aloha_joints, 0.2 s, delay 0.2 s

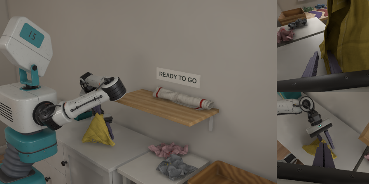R joints 128 46 -104 132 -86 65 55, 409 -94 256, 42 26 -87, 52 -85 0, 2. L joints 57 14 -63 71 -72 67 -70, 452 -129 89, -27 -82 -50, -95 31 0, 30. Torso joints 301. Base. Camera -529 -1360 839, 68 68 -29, 71 -71 -1
[0.988, 0.237, -1.095, 1.247, -1.255, 1.167, -1.213, 0.23, 2.236, 0.811, -1.823, 2.296, -1.494, 1.141, 0.962, 0.02, 0.301, 0.000, 0.000, 0.000]

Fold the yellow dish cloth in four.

[0.982, 0.223, -1.104, 1.242, -1.264, 1.152, -1.212, 0.23, 2.236, 0.811, -1.823, 2.296, -1.494, 1.141, 0.963, 0.00, 0.301, 0.000, 0.000, 0.000]
